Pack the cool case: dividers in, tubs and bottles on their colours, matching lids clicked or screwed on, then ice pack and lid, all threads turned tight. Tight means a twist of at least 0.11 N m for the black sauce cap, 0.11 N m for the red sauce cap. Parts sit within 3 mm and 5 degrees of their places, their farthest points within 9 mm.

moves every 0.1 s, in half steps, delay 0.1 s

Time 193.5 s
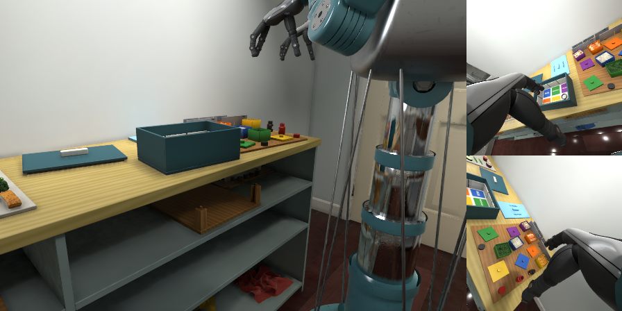C516 R562486558500600500407500536096t515488623i521606624m504606625e636387549 L528488467500600500593500464096t515512623i521394624m504394625e547480398

hold
R500504500 L500504500e490500498
R500516500e506522501 L500516500e477506495
R500530500e512542502 L500530500e481524497
R500544500e512556502 L498544500e496542499
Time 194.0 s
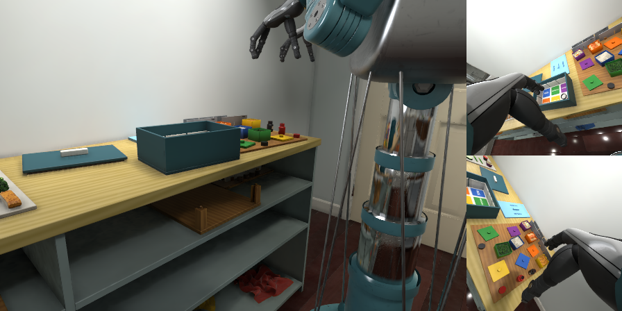C516 R562488558500600500407500536096t515488623i521606624m504606625e636388549 L528490467500600500594500465096t515512623i521394624m504394625e545480397

R500552500e511564504 L500552500e510552499
R500552500e509562505 L500552500e512552500
R500546500e504552501 L500546500e510550502
R500544500e502548502 L500544500e509550503
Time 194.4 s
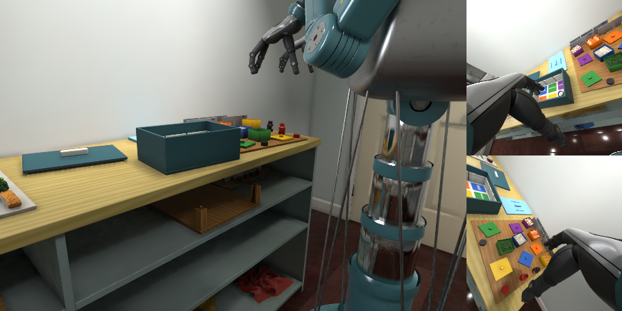C516 R562499558500600500407500536096t515488623i521606624m504606625e639401550 L528501467500600500593500465096t515512623i521394624m504394625e546490397

R500544500e502546500 L500544500e509548503
R500542500e502546500 L500542500e505546503
R500542500e502544500 L500544500500500498500e501546504
R498542500e502546500 L498548500e498546502
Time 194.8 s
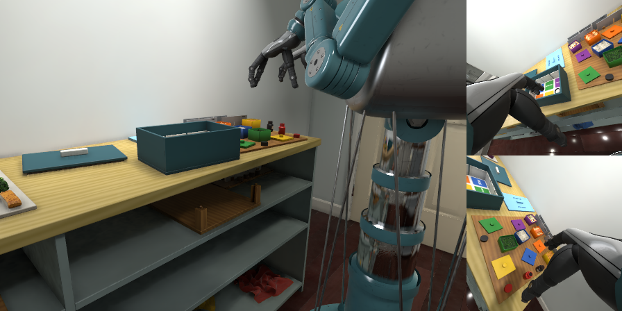C516 R562508558500600500406500535096t515488623i521606624m504606625e639411550 L528510467500600500593500464096t515512623i521394624m504394625e548500397

R500542500e502546500 L498550500500500498500e498546502
R500538500e504542497 L498546500500500498500e499544504
R502528500e503532495 L498536500500500498500e495542509
R500514500e503518495 L500518500e495524509
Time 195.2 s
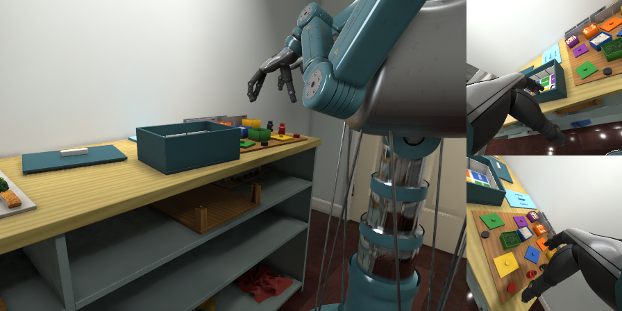C516 R562516558500600500407500536096t515488623i521606624m504606625e640420550 L528520467502600499593498465096t515512623i521394624m504394625e547510397

hold
L500500502
hold
R500502500
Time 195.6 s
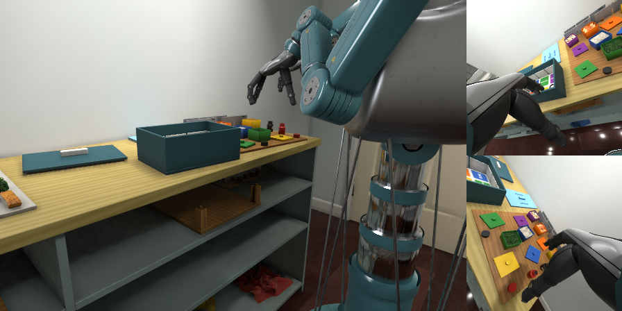C516 R562517558500600500407500535096t515488623i521606624m504606625e640422549 L528521467502600500593498465096t515512623i521394624m504394625e547513398

hold
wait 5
B500499499
B503492493
B506480484
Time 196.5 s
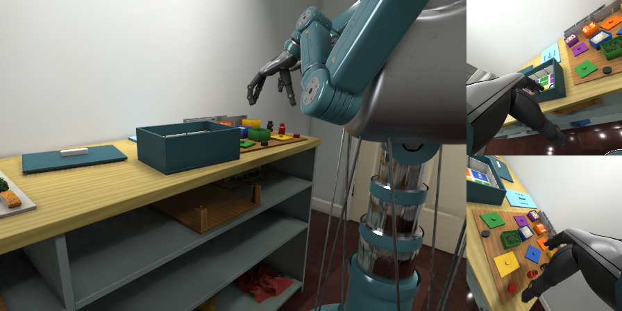C516 R562517558500600500407500536096t515488623i521606624m504606625e641423549 L528521468502600500593498464096t515512623i521394624m504394625e547513398

B509468474
L503502508498500500500 B512458466
L503500504 B515449459
B516443454
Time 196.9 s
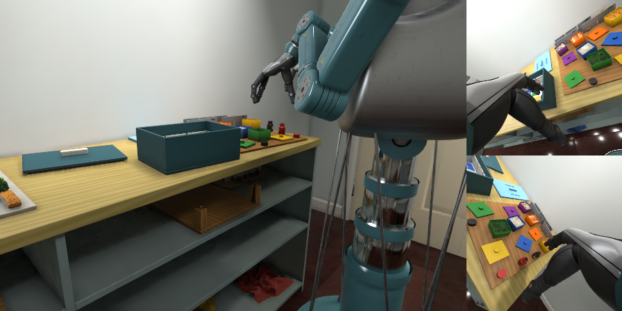C516 R573517574500600500409500542096t515488623i521606624m504606625e651423559 L533521486502600499591498458096t515512623i521394624m504394625e546513416

B516440452
B516440451
B516442453
B515446456
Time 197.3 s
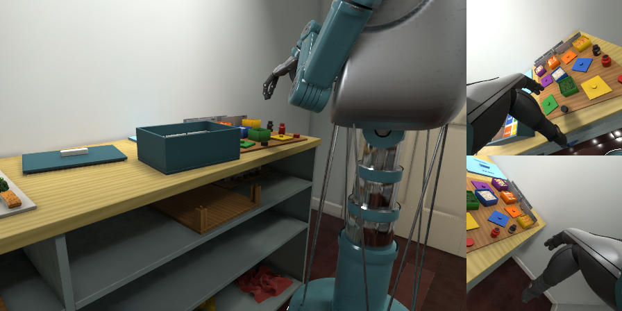C516 R599517604500600500416500555096t515488623i521606624m504606625e673423577 L546521522502600498584497445096t515512623i521394624m504394625e549513451

B513453462
B511463469
B508474478
B504486488
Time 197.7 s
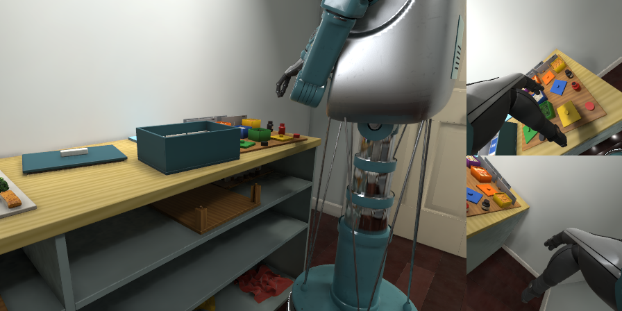C516 R623517625500600500424500565096t515488623i521606624m504606625e694423590 L561521551502600498576497436096t515512623i521394624m504394625e555513479

hold
hold
hold
hold
